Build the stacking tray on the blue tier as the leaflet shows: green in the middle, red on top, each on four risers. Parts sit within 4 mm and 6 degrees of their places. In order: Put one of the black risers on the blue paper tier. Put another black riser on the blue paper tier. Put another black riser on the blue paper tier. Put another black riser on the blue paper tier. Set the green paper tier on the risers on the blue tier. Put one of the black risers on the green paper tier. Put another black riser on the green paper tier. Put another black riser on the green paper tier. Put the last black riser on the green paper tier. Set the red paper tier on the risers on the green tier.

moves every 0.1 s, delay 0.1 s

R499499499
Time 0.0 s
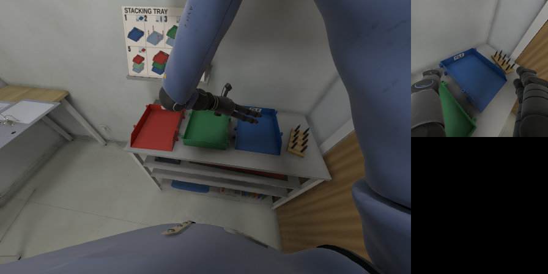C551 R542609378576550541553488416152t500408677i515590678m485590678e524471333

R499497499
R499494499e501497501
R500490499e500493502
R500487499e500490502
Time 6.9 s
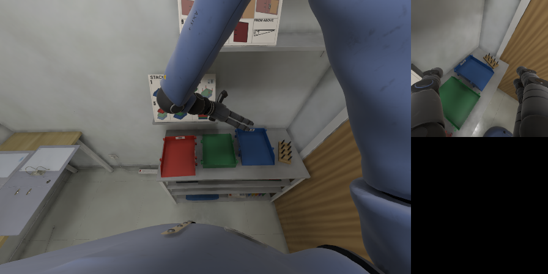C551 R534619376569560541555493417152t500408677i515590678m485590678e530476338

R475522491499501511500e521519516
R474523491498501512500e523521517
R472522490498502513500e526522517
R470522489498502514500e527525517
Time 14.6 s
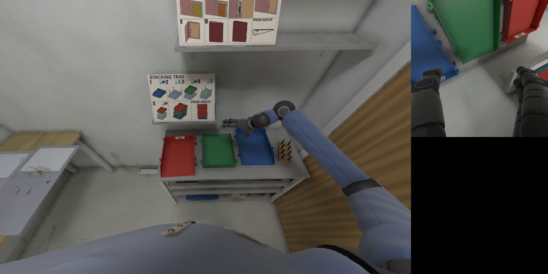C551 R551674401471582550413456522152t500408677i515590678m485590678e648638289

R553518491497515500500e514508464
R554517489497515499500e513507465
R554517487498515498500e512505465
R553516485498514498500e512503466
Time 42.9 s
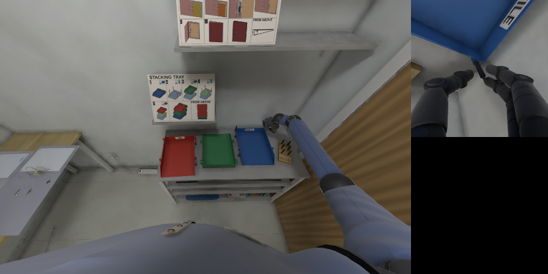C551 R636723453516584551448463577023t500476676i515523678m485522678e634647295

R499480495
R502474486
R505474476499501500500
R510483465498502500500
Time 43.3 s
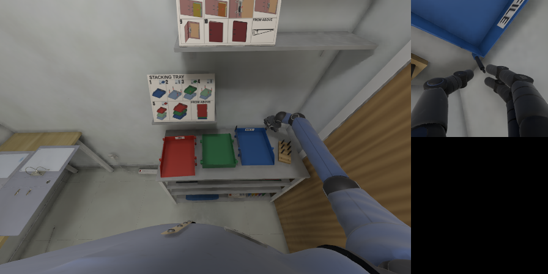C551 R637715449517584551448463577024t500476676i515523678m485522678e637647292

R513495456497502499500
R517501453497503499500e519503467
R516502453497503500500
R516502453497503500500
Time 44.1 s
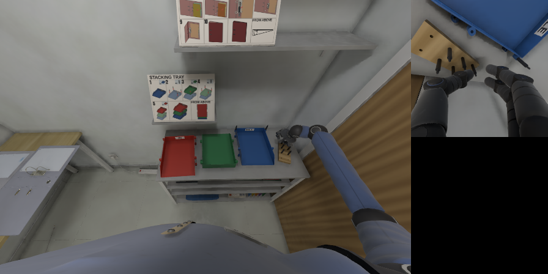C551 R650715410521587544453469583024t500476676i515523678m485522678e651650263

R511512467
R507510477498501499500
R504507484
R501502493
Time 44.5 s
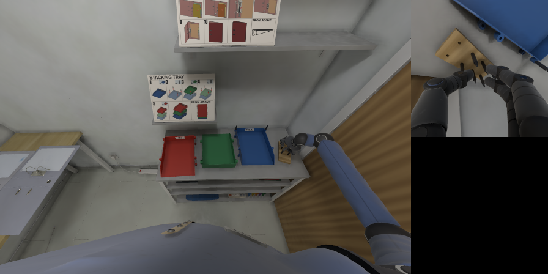C551 R654720398523588541455472585024t500476676i515523678m485522678e655650252

hold
hold
R499498499
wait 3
R499507501500501500500
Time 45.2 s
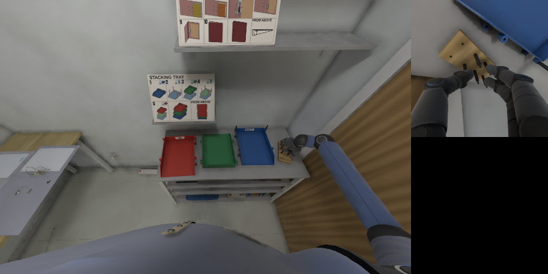C551 R655721397523588541455472585024t500476676i515523678m485522678e655650250

R500515502
R500519503500501500500
R501518503
R500515502
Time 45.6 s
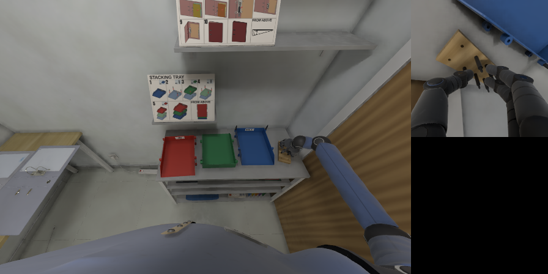C551 R656727398523589540457472586024t500476676i515523678m485522678e654651251

R500510501
R499504500
hold
hold
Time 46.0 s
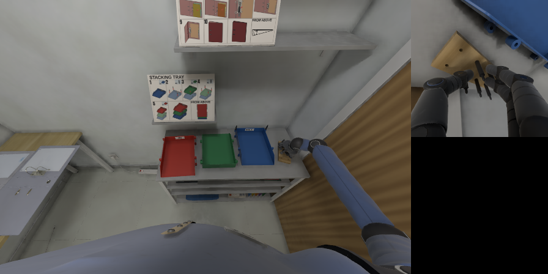C551 R656732399523589540457472586024t500476676i515523678m485522678e653652251

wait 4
Rt500504500i500495500m500495500
hold
Rt500504500i500494500
Rt500504500i500494500m500495500
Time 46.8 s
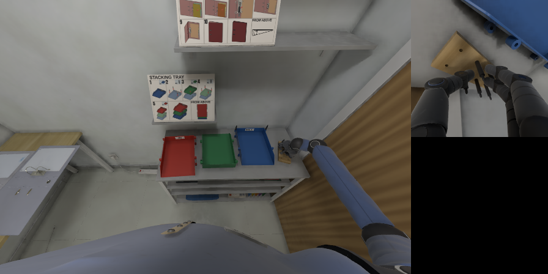C551 R656732399523588540457472586018t500479676i515519678m485519678e653652251

Rt500504500i500494500m500495500
Rt500504501i500494500m500495500
Rt500504501i500494500m500495500
Rt500504500i500494500m500495500
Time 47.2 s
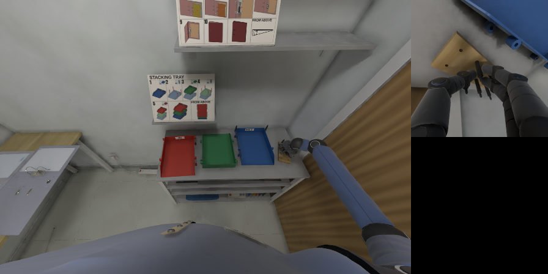C551 R656732399523588540457472586008t500483676i515513678m485514678e653652251

R499496499t500500499i500499499m500495500
R499492499t500502499i500497499m500499500
R499487499t500507497i500494497m500498498
R499482499t500512496i500491496m500495497
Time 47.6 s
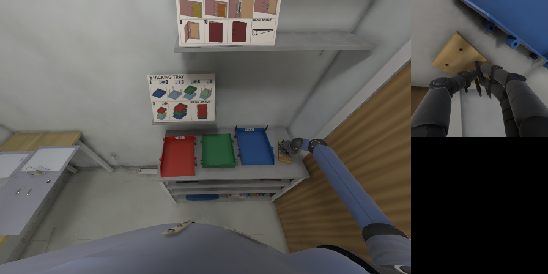C551 R656731399523588540457472586004t500484677i515512679m485509678e653651251

R499480500t500513495i500488496m500493497
R499479500i500488495
R499484499t500509496i500487495m500497499
R499491499i500486494
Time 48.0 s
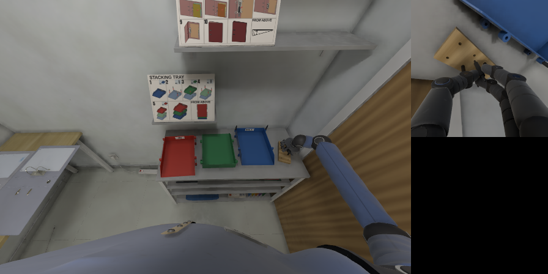C551 R656724399523588541457472586000t500488676i515513679m485504675e654651252

hold
hold
R488492500500499501500
R476485501500498501500
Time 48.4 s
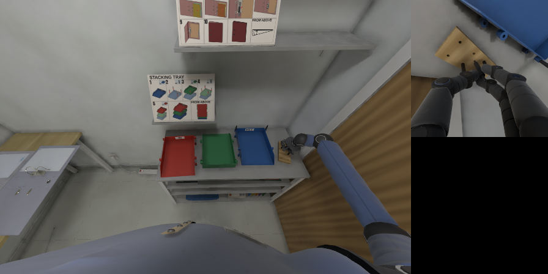C551 R656722399523588540457472586000t500488676i515513679m485503675e654650252

R466481501500498501500
R459479501501497501500
R455481502501496501500
R452484502500496501500
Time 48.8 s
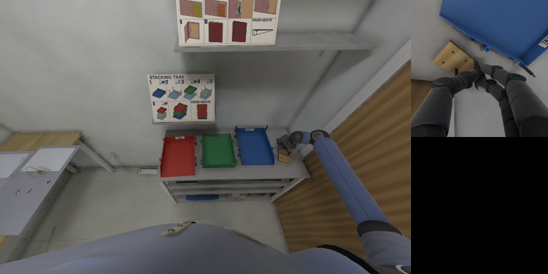C551 R643715399520588542454470584000t500488676i515513679m485503675e651653254

R452490502500497501500
R451495502501496502500
R452498502501496502500
R451500502500496502500
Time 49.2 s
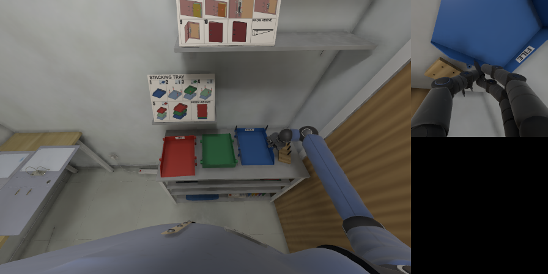C551 R622711401516588544450468581000t500488676i515512679m485503675e644658259

R451502501500496501500
R450503501501496501500
R451502502501496502500
R451502502501496502500t500508497i500485494
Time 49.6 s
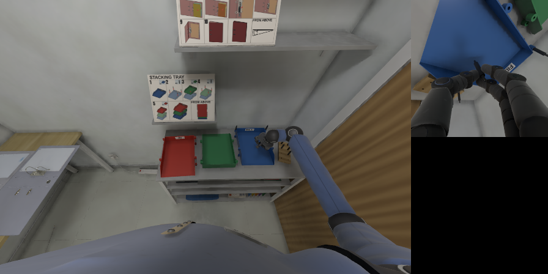C551 R600712402512588546446467577000t500488676i515512679m485503675e636663263

R452501502501496502500
R452502501501496502500
R460503501501497501500
R468504501501497501500
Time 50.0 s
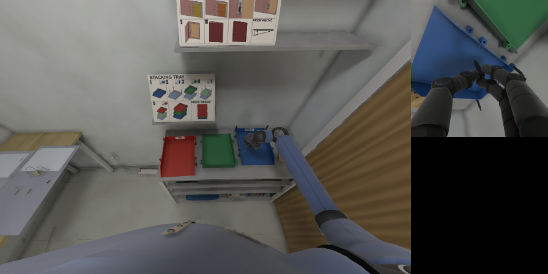C551 R579714403506588548443464574000t500488676i515512679m485503675e627668267

R479505500
R489505499
R496503499
hold
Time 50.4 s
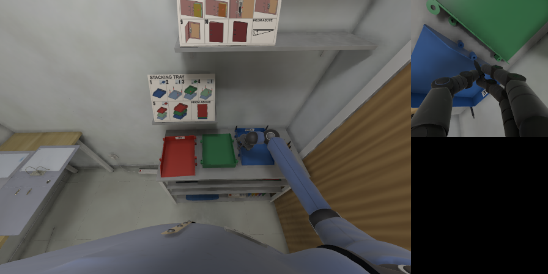C551 R570716404505587548441463572000t500488676i515512679m485503675e623670268

hold
R498498499
hold
hold
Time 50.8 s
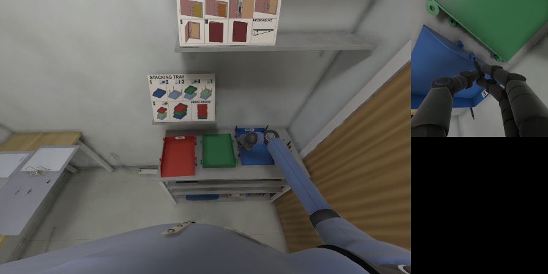C551 R569717404504587548441463572000t500488676i515512679m485503675e624670268

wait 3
R499501500
R499504500
R499504500
R499502499
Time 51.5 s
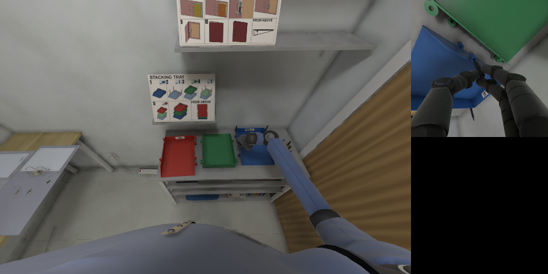C551 R569718404504587548441463572000t500488676i515512679m485503675e624670268

R499501499
R499502499
R499503499t500508497i500485493
R499503499
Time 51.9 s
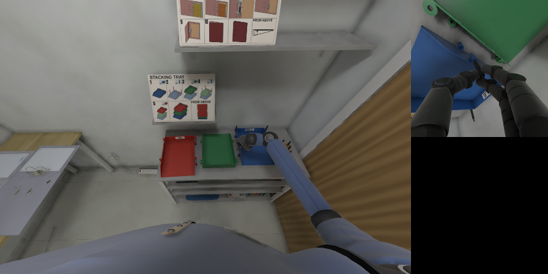C551 R569720404504587548441463572000t500488676i515512679m485503675e625669267

hold
hold
hold
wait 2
R499501499
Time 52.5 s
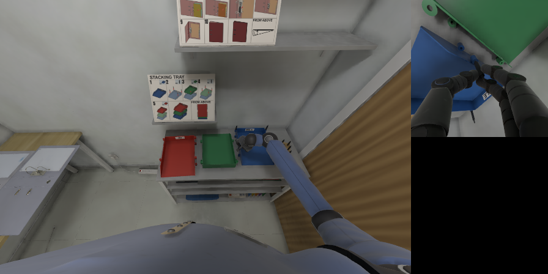C551 R569721404504587548441463572000t500488676i515512679m485503675e625669267

R499503499
R499503499
R499502500
hold
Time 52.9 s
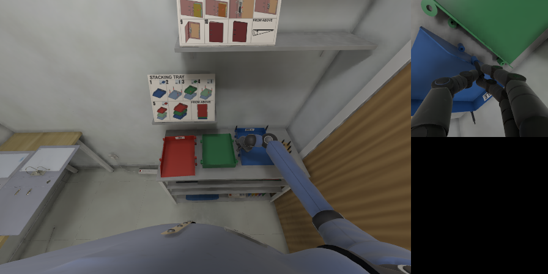C551 R569722404504587548441463572000t500488676i515512679m485503675e626669266

hold
hold
hold
Rt500506498i500488495
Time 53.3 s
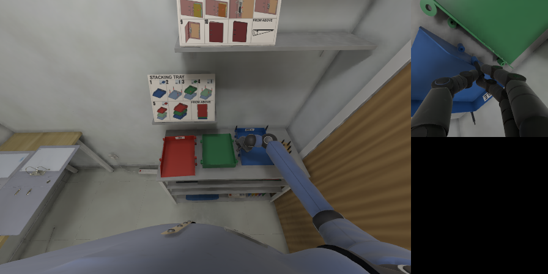C551 R569723404504587548441463572000t500488676i515512679m485503675e626669266

Rt500502499i500496498
Rt500499500i500501500m500501500
Rt500498500i500502500m500503500
Rt500496500i500503500m500504500
R499499499t500495500i500503500m500505501
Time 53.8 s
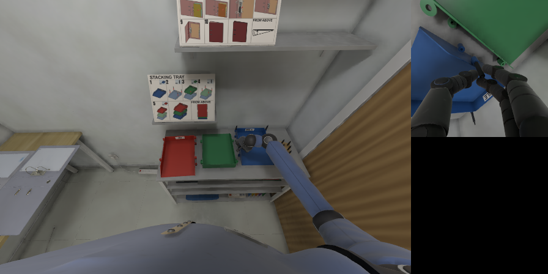C551 R569723404504587548441463572001t500486676i515514679m485504675e626669266

Rt500489500i500510499m500514502
Rt500492500i500508499m500514502
Rt500495500i500505499m500512502
hold
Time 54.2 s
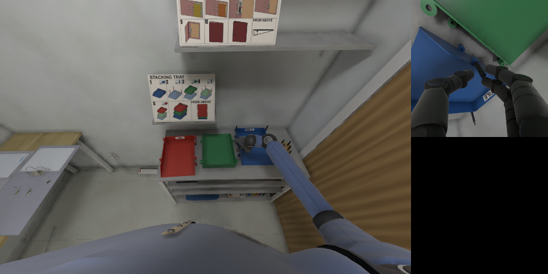C551 R569723404504587548441463572021t500476676i515522678m485517677e626669266

Rm500503501
hold
hold
R499489498m500501500
R501480496
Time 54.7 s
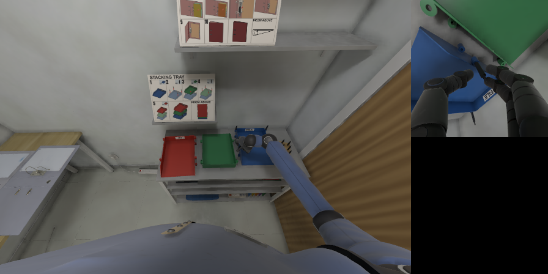C551 R569722404504587548441463572024t500476677i515522678m485521678e626669266

R510475495500501499500e499500504
R522476494499502499500e504497503
R537486494499503499500e513493496
R547497494499503498500
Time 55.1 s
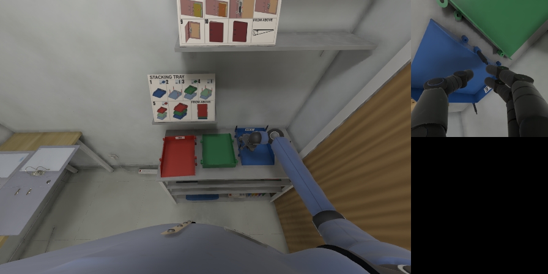C551 R577713402505587549442463573024t500476677i515522678m485522678e626669266

R552503494499504498500
R551503494499504498500
R551503494499504498500
R551503494499503498500
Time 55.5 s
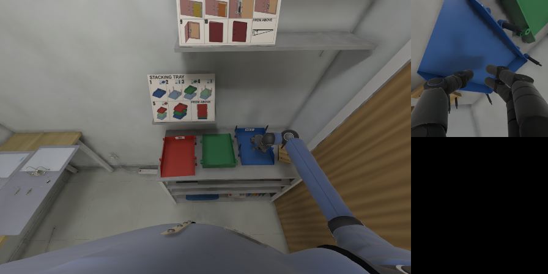C551 R599715399510588547445466576024t500476677i515522678m485522678e636664260

R550503494499503498500
R551503494500504498500
R551504494500504499500
R550503494500504499500
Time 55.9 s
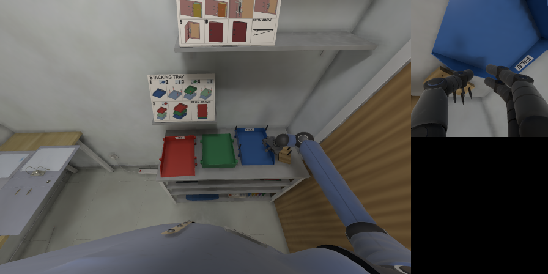C551 R622717397515588545449468580024t500476677i515522678m485522678e646658254

R549502495500504498500
R550503494499503498500
R549503494499503498500
R549502494500504498500
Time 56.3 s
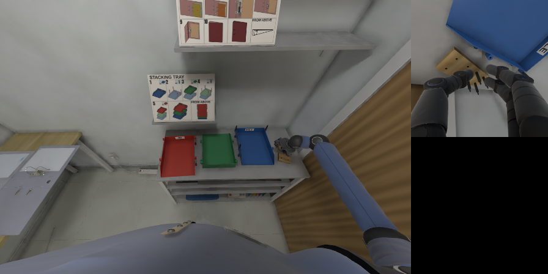C551 R645719395519588543452470582024t500476677i515522678m485522678e653652249

R544502494500504498500
R537501495500503498500
R526500497
R516499497500501499500
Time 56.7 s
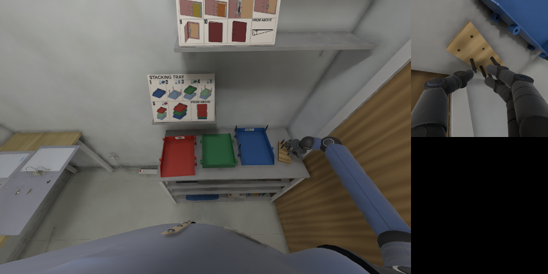C551 R663721393523588542456471585024t500476677i515522678m485522678e659647245

R507499498
hold
R499498500
hold
hold
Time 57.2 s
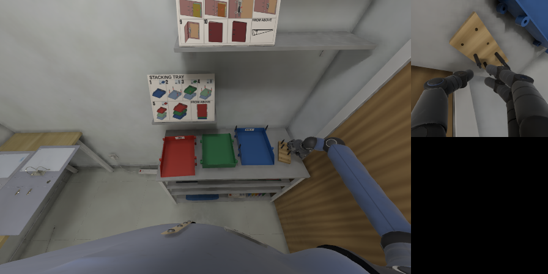C551 R666721393523588542456471585024t500476677i515522678m485522678e660646245

hold
R500506501
R501514503
R501518503
R500518503
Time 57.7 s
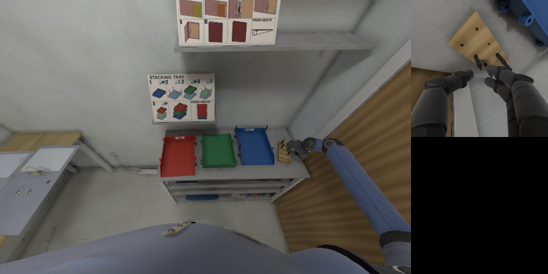C551 R667724394523588541456472585024t500476677i515522678m485522678e659647245

R500514502
R500509501
R500504500
hold
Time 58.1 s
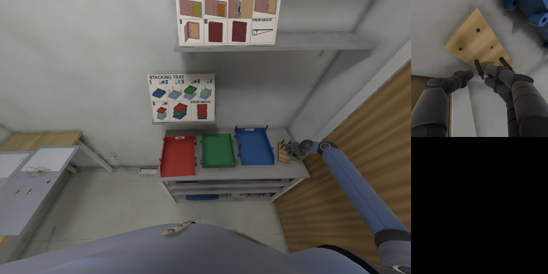C551 R668731395523588541456472585024t500476677i515522678m485522678e658648246

hold
hold
R499498499500501500500
hold
hold
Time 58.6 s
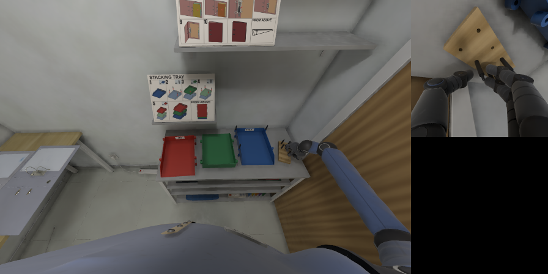C551 R668732395524588541456471585024t500476677i515522678m485522678e657648246

Rt500505500i500495500m500495500
hold
Rt500505500i500495500
Rt500505500i500495500m500495500
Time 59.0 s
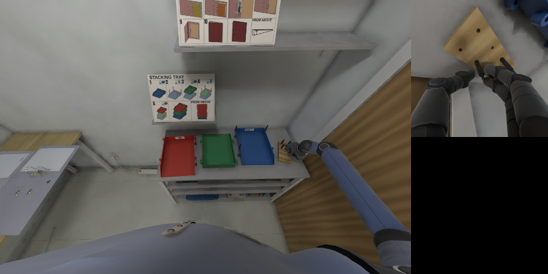C551 R668732395524588541457472586016t500480676i515519678m485518678e657648246

Rt500505500i500495500m500495500
Rt500505500i500495500m500495500
Rt500505500i500495500m500495500
Rt500501500i500499500m500495500
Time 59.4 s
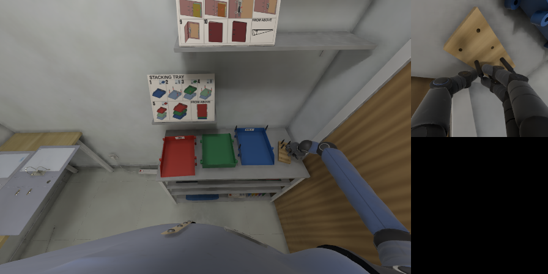C551 R668732395524588541457472586006t500485677i515514678m485513678e657648246

R499496499t500499500m500495500
R499492499t500502499i500497499m500499500
R499486499t500507498i500494498m500498499
R499482499t500511496i500491497m500495497
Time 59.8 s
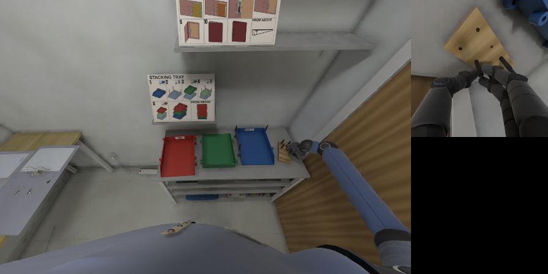C551 R668730395524588541457471586003t500485677i515514679m485509678e658648246

R499481499t500513495i500490496m500493497
R499479500t500511495i500489495
R499483500i500488496
Ri500487495m500498499
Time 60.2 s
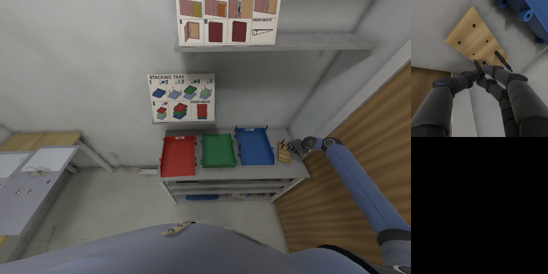C551 R668722395524588542457471585000t500489676i515514679m485504675e659647246

Rt500509496
hold
hold
R488495502501501501500
R476492506
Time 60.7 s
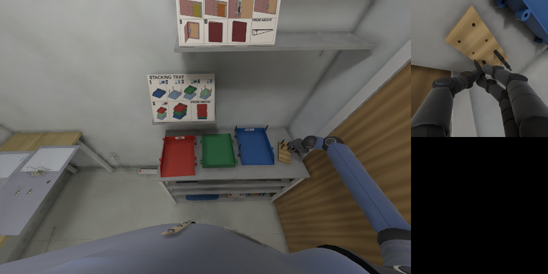C551 R668722395524588541457472586000t500489676i515514679m485503675e659646247

R465490509502502501500
R459488511503504502500
R455488512502504503500
R458488511502504503500
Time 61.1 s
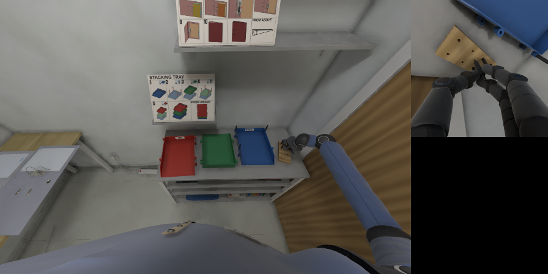C551 R654718399523587543461468586000t500489676i515514679m485503675e654651250

R462491510502503503500
R470495507502502502500
R482499504
R492503501
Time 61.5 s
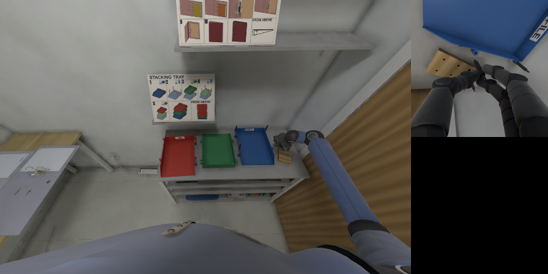C551 R638715404521587545466464587000t500489676i515514679m485503675e646657255

R497502500
R498500499
hold
hold
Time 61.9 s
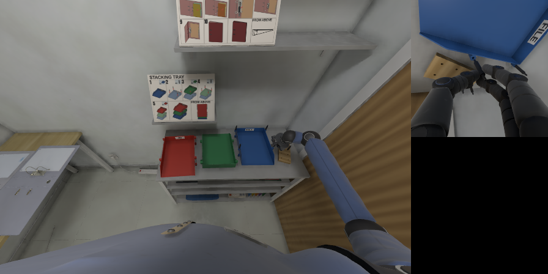C551 R636716404521587545466463587000t500489676i515514679m485503675e645658256

hold
hold
R499498499500501500500
hold
R499498499500500500500
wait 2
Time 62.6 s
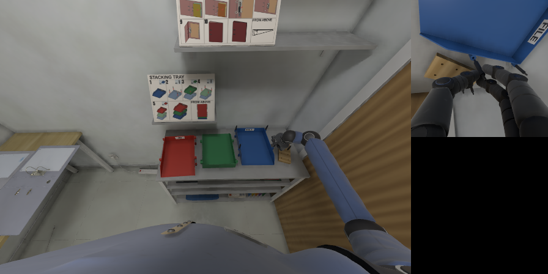C551 R636716404521587545467463587000t500489676i515514679m485503675e645658256

R499501499i500486494
R499504499
R499504499
R499502499
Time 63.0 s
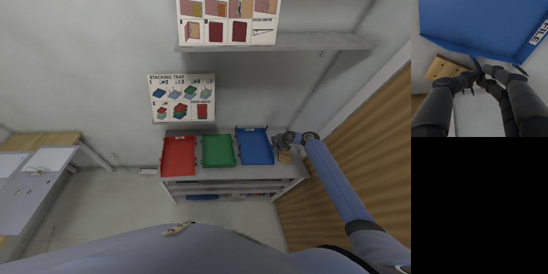C551 R636718404521587545467463587000t500489676i515514678m485503675e645658255

R499501499
R499502499
R499503499
R499502499
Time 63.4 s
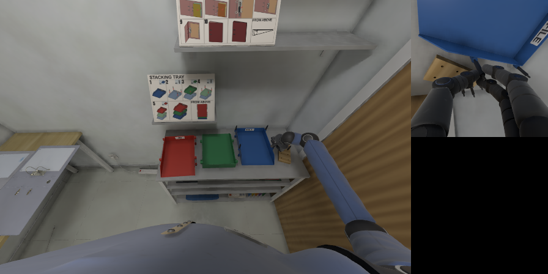C551 R636720404521587545467464587000t500489676i515514678m485503675e645658255

R499500499
hold
hold
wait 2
R499501499
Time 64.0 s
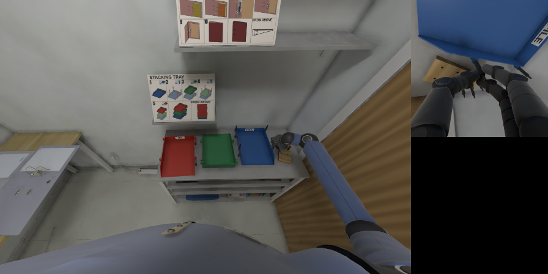C551 R636720404521587545467463587000t500489676i515514678m485503675e645658255

R499503499
R499503499
R498501500t500508497i500486494
hold
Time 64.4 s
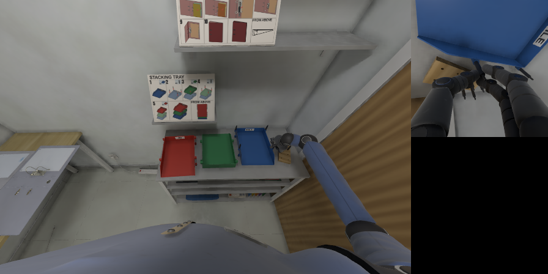C551 R636722404521587545467463587000t500489676i515514678m485503675e645658254

R499499499
hold
hold
Rt500506497i500489496
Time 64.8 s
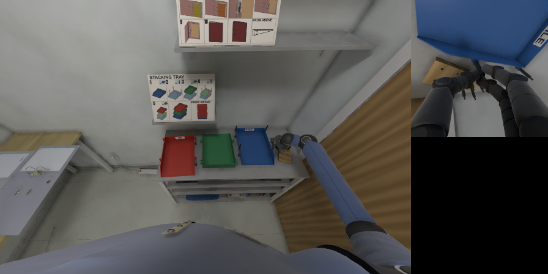C551 R636722404521587545467463587000t500489676i515514678m485503675e646658254

Rt500502499i500496499m500499500
Rt500499500i500501500m500501500
Rt500498500i500502500m500503500
Rt500497500i500503500m500504500
Rt500496500i500504499m500505500
